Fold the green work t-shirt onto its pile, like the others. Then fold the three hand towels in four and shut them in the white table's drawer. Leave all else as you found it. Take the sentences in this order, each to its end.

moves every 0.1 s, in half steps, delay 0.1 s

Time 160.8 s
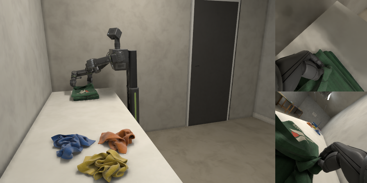C514 R313617794508591459517458411000t515542600i517553605m502549604r489546602l477548592e366576870 L360617812522577440527436428000t514459601i518450606m504454604r490459603l477457592e379549753

R500504508 L501508506504500501500e506524501
R498506511 L502510508e508526500
R497508515 L502512512505498503500
R495508517 L502514512507500503500
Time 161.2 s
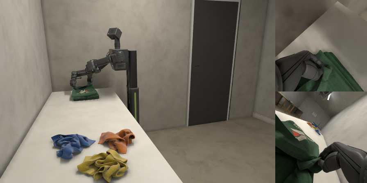C514 R313618796508591459517458411000t515542600i517553605m502549604r489546602l477548592e366576871 L360619813522578441527437427000t514459601i518450606m504454604r490459603l477457592e380552753

R495508517 L502514512507500503500
R497506515500502500500 L500514512507500503500
R498506513 L502512510
R500504510
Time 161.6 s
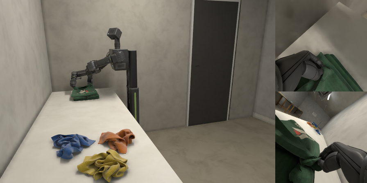C514 R312620799508591459516458411000t515542600i517553605m502549604r489546602l477548592e366576871 L359621815521580444528440425000t514459601i518450606m504454604r490459603l477457592e381554754

L503504504502500502500
hold
hold
hold
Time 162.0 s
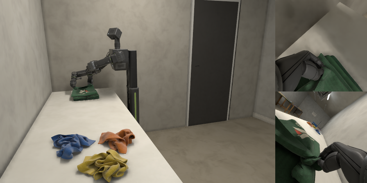C514 R312620800508591459516458411000t515542600i517553605m502549604r489546602l477548592e366576871 L359622816521581445528441424000t514459601i518450606m504454604r490459603l477457592e381555754

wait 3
R502498500t503524484i500477490m501491496 L502498500502500500500
R500498502t503522486i500478491m501492496 L502498502t503479488i499520492m500506497r500498500l500498500
R501498504t501514493i500482494m501494498r500501500l500501500 L502498502504500501500t500497498i499509496m499500499r500494500l500495500
R501496506502500502500t500498501i502492498m501499500r500504500l500504500 L501498504t499510503i501502499m499497501r500493500l500495500
R501496506t499486504i503498500m501502501r500507500l500506500 L501498504505500503500t499516503i502499499m500493501r500490500l500493500
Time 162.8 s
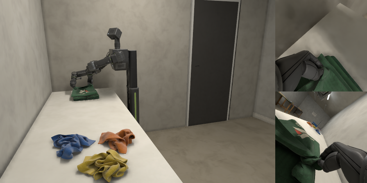C514 R311620800508591459516458411000t514542600i515553606m503550605r489546602l477548592e366576871 L359622816521582446529442423000t514459601i515448606m503454604r490455602l477454592e381555754

R501498506t498485504r500505500 L501498504t498516504i502502499m500495501r500495500e504510497
R501498504502498500500t498482503i501503499m500505500r500506500l500506500 L501498504505500503500t499513501i501496500m500493500r500494500l500494500
R501498504t499492501i501502500m500502500r500502500l500502500 L500498502504500501500t500504500i501498500m500497500r500498500l500495500
R501496504504500501500t500494500i500505500m500505500r500505500l500505500 L501498504506500501500t500503500i500494500m500495500r500495500l500493500
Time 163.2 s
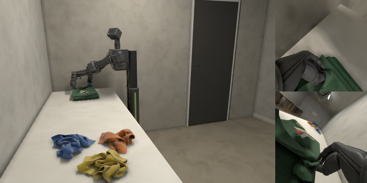C514 R311620801507591460517459410016t513525605i518553605m503553605r489553602l477555592e366576872 L359622817519583448529444422016t512476605i518448605m503447605r490447602l477447592e381556754

Rt500499500i500503500m500502500r500503500l500503500 Li500497500m500498500r500497500l500496500
R501496506t500497500i500505500m500505500r500505500l500505500 L503496504504500501500t500504500i500495500m500496500r500495500l500495500
R501498506502500500500t500498500i500502500m500502500r500502500l500503500 L503496504505500503500t500502500i500498500m500498500r500497500l500498500
R501498506t500496500i500505500m500505500r500504500l500505500 L501496504505500503500t500505500i500495500m500495500r500495500l500495500
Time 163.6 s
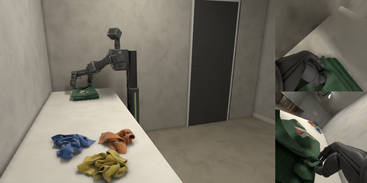C514 R311620802507592461517461410023t512521604i518557605m503557605r489558602l476559592e366575872 L359622818519585450529447421023t512479604i518443605m503443605r489443602l477441592e382557753

R501498504502498502500t500498500i500502500m500502500r500502500l500502500 L501498504505500503500t500502500i500498500m500498500r500498500l500498500
R501496504t500495500i500505500m500505500r500505500l500505500 L501498504504500501500t500505500i500495500m500495500r500495500l500495500
R501496504502500502500 L503498504504500501500
L502498502
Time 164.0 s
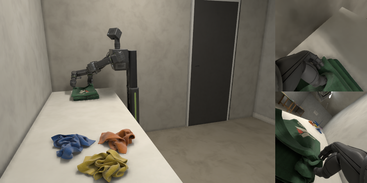C514 R310620803507592462518462409031t512518604i518561605m503562605r489562602l476564592e366575872 L358622819518586452530449419031t512482604i518439605m503439605r489438603l477437592e382557752

R502498502502500500500
hold
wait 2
R503498504 L501498504504500501500
R500500512502500502500 L500498512509500502500
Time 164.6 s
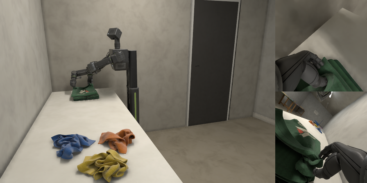C514 R310620804507593463517462409035t512516604i518563605m503563605r489564602l476566592e365575873 L358622819518587453530450419035t512484604i518437605m503437605r489436603l477435592e382557752

R496502523506500501500 L498500521513500506500e508518500
R494502532509500502500 L495500529518500509500e513530502
R491502540511500502500 L491500538522498510500
R489502547513500502500 L491498547527498511500
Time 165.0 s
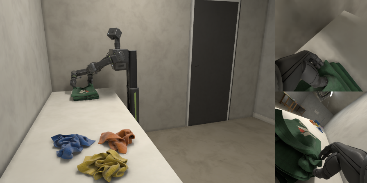C514 R310620806507593465518464408035t512516604i518563605m503563605r489564602l476566592e365574874 L358622822516589457531454417035t512484604i518437605m503437605r489436603l477435592e383559752

R486500556513500502500 L488496555531496512500e514532510
R485496558513500504500 L489494557531496512500e519538513
R486494554513502504500e492472520 L490492553529494513500e518536511
R489488547515502503500e490466522 L494486544527494511500
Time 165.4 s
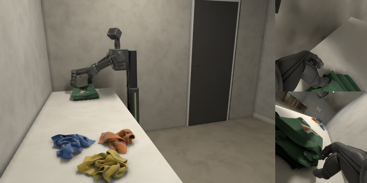C514 R307621816506596472518471406035t512516604i518563605m503563605r489564602l476566592e365571876 L355622832511596474535472411035t512485604i518437605m503437605r489436603l477435592e385564753

R493472538515504503500e491464528 L500470533523494512500
R495456529517504503500 L507452523520494510500
R500446520517504503500 L513440516518494509500e490486480
R502442512517504503500 L518438509513496506500e488480478
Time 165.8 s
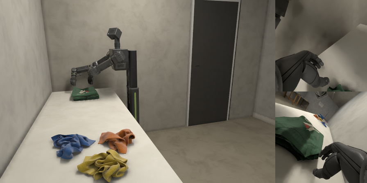C514 R305618823503598480517480404035t512516604i518563605m503563605r489564602l476566592e364566881 L354618839505599488539487409035t512485604i518437605m503437605r489436603l477435592e386567753

R505446505515504501500 L520442500511496504500e489482476
R504450499513504502500 L523450492509496502500e493486473
R507454497511504502500 L527454481507496503500e496490466
R509456494511504502500e494472511 L529458472507498503500
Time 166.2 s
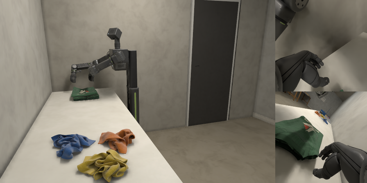C514 R305609825502599489515489402035t512516604i518563605m503563605r489564602l476566592e364561885 L357609840502600495542494410035t512485604i518437605m503437605r489436603l477435592e385564749

R513460491511502502500e494468511 L533460461505498503500
R514464489511502502500e494470509 L534464455505498503500
R516470487511502502500e493476505 L536470452504498501500
R516474487508502500500 L532476453504498501500
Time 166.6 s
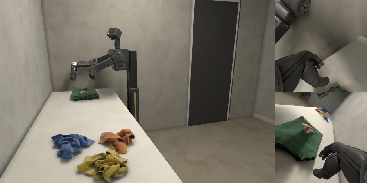C514 R306602825500600495513495401035t512516604i518563605m503563605r489564602l476566592e363556888 L362602835500600498544498410035t512485604i518437605m503437605r489436603l477435592e385563741

R512478488506502501500 L527482460
R509486492506502499500 L521488470
L513494481
R504496497
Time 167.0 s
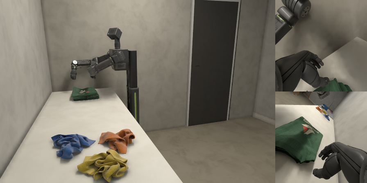C514 R308599823500600499512499401035t512516604i518563605m503563605r489564602l476566592e363554889 L366599828500600500545500410035t512485604i518437605m503437605r489436603l477435592e386564733

R504498497
hold
hold
hold
R509494492500504502500t500499500 L504494487500496500500t501501500i500499500m500499500l500499500
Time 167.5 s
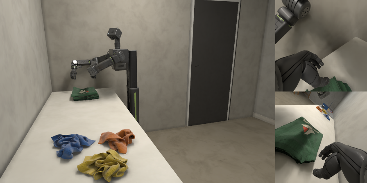C514 R308598822501600500511500401035t512516604i518563605m503563605r489564602l476566592e362553888 L367598827500600500544500410035t512485604i518437605m503437605r489436603l477435592e386564732

R515490483502508502500t500498500i500502500m500502500r501502500l501502500 L505490471500490500500t501502500i500498500m500498500r500498500l500498500
R525484473502514502500 L505484450498484498500
R534480463504520499500t500498500i500502500m500502500r500503500l500502500 L503482432495480497500t500502500i500498500m500498500r500498500l500498500e507476442
R542476455506526499500t500497500i500503500m500503500r500503500l500502500 L502476414495474495500t500503500i500497500m500497500r500497500l500497500e505446422
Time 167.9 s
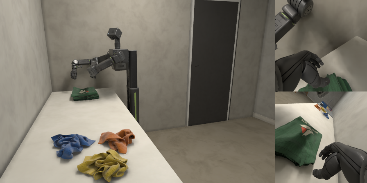C514 R311597819500600502507502400038t512514604i518565605m503565605r490565602l477567592e363553889 L367597821500600500550500413038t513486604i518435605m503435605r489435602l477433592e387563729

R547472450506530499500m500502500l500502500 L501474398493470495500e511436408
R549472450506532501500t501496500i500504500m500503500r500503500l500504500 L501472388493466493500t500504500i500496500m500497500r500496500l500496500e518424403
R550472452506534501500t501498500i500502500l500502500 L500472382493464493500t500502500i500498500r500498500l500498500e530428401
R549474458506536499500t500496500i500504500m500504500r500504500l500504500 L497474380493464493500t500504500i500496500m500496500r500496500l500497500e538424403
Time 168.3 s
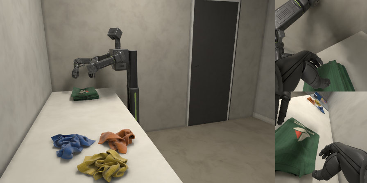C514 R319592810500600506489506401045t512511604i518568605m503568605r490569602l477571592e363551890 L368592803503600497564496423045t513489604i518432605m503432605r489431603l477429592e388555715

R547476467506536499500t500498500i500502500m500502500r500502500l500501500 L497476378491464494500t500502500i500498500m500498500r500498500e549430403
R546480475507538497500t500496500i500503500m500504500r500503500l500503500 L495478377492464491500t500504500i500497500m500497500r500497500l500497500e558444411
R545482481507538497500t500498500m500502500 L495482377492462489500t500502500e563442416
R501500504500500500500t500497500i500503500m500503500r500503500l501501500 L502504530500506502500t500503500i500497500m500497500r500497500l501498500e487510519
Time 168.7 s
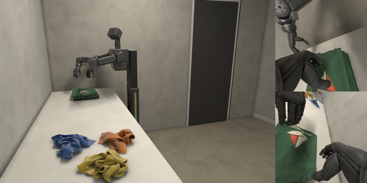C514 R324589805502600509475509404051t513507604i518571605m503572605r490572602l477574592e362550890 L367588782508600495578491438051t513493605i518429605m503429605r489428603l476426592e396543699

Rl500501500
L505508580503522506500
hold
hold
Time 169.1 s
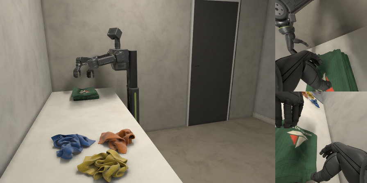C514 R324589805502600509475509404056t513505604i518574605m503574605r489574602l477576592e362550890 L367589788506600495575492434055t512495605i518426605m503426605r489426603l478426592e394544700

L499500506
B499503500
B499507500
B499512500
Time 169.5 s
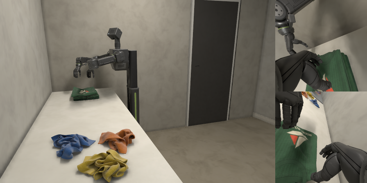C514 R324589805502600509475509404056t513505604i518574605m503574605r489574602l477576592e362550889 L367589788506600495575492434056t512495605i518426605m503426605r489426603l478426592e395544700

B498517500
B497521500
B496525500
B495530500
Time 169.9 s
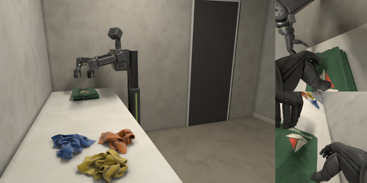C514 R328589798502600509475509404056t513505604i518574605m503574605r489574602l477576592e365550883 L371589781506600495574492434056t512495605i518426605m503426605r489426603l478426592e398544694

B495534500
B495537500
B494541500
B493545501
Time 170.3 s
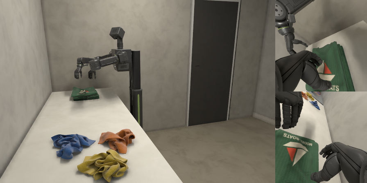C514 R334589783502600509475509404056t513505604i518574605m503574605r489574602l477576592e372550869 L377589766506600495574492434056t512495605i518426605m503426605r489426603l478426592e404544680

B493548501
B493551500
B492554500
B492557500
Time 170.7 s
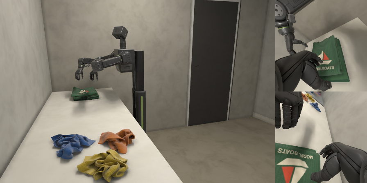C514 R344589763502600509475509403056t513505604i518574605m503574605r489574602l477576592e381550849 L387589746506600495575492434056t512495605i518426605m503426605r489426603l478426592e413544660

B491560500
B491563500
B491565501
B490566501
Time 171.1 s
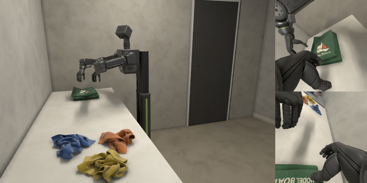C514 R355589737502600509475509403056t513505604i518574605m503574605r489574602l477576592e392550825 L399589720506600495575492434056t512495605i518426605m503426605r489426603l478426592e425544636

B490567500
B490569500
B490570500
B489571500
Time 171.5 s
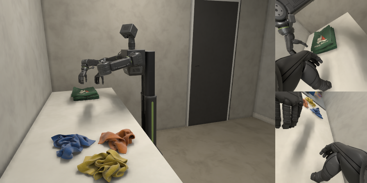C514 R369589709502600509476509403056t513505604i518574605m503574605r489574602l477576592e405550797 L412589692506600495575492434056t512495605i518426605m503426605r489426603l478426592e438544608

B489572500
B490572501
B490572501
B490571500
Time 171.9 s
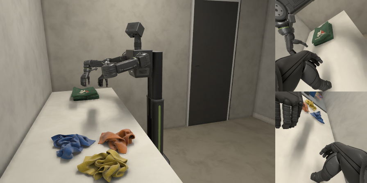C514 R383589679502600509476509403056t513505604i518574605m503574605r489574602l477576592e419550767 L426589662506600495575492434056t512495605i518426605m503426605r489426603l478426592e452544578

B490570500
B490570500
B490569500
B490567500
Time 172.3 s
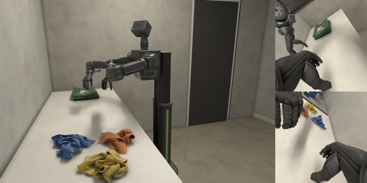C514 R396589650502600509476509403056t513505604i518574605m503574605r489574602l477576592e432550737 L439589633506600495575492434056t512495605i518426605m503426605r489426603l478426592e465544548

B490565501
B490563501
B491561500
B492559500
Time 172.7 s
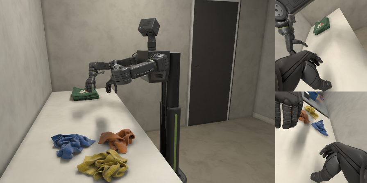C514 R407589626502600509476509403056t513505604i518574605m503574605r489574602l477576592e445550710 L450589609506600495575492434056t512495605i518426605m503426605r489426603l478426592e478544521

B492556500
B492553500
B493550500
R502498502 B494546500
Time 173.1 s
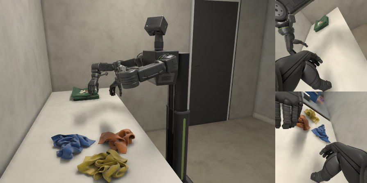C514 R419589600502600509476509403056t513505604i518574605m503574605r489574602l477576592e456550687 L463589583506600495575492434056t512495605i518426605m503426605r489426603l478426592e489544498

B493546500
B494542500
B494538501
B495533501
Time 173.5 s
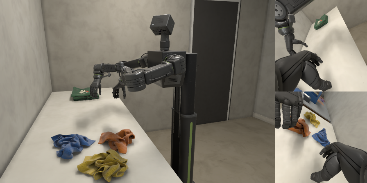C514 R427589583502600509476509403056t513505604i518574605m503574605r489574602l477576592e464550669 L470589566506600495575492434056t512495605i518426605m503426605r489426603l478426592e497544480

B496529500
B497524500
B497520500
B497515500
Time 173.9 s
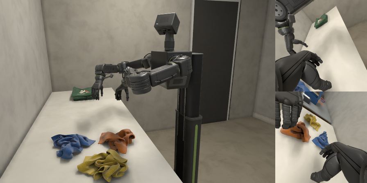C514 R432589572502600509476509403056t513505604i518574605m503574605r489574602l477576592e469550657 L475589555506600495575492434056t512495605i518426605m503426605r489426603l478426592e503544468

B498511500
B499506500
hold
hold
